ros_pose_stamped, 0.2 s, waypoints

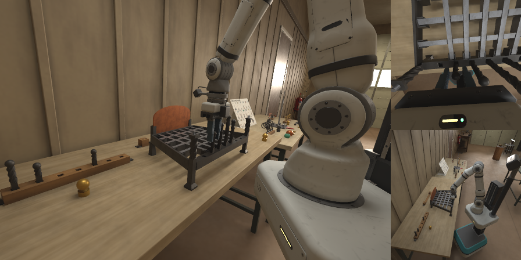R 285 -231 145, -1 1 -100, -57 -82 0, 32. Base. Camera 339 382 329, 2 -97 -26, -100 -4 7
pose: {position: {x: 0.2852, y: -0.2307, z: 0.1452}, orientation: {x: -0.953, y: 0.301, z: 0.004, w: 0.002}}
gripper: {position: 0.0316}
base: {forward: 0.0000, left: 0.0000, turn_left: 0.000}

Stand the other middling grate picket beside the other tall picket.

pose: {position: {x: 0.2853, y: -0.2308, z: 0.1495}, orientation: {x: -0.953, y: 0.301, z: 0.004, w: 0.002}}
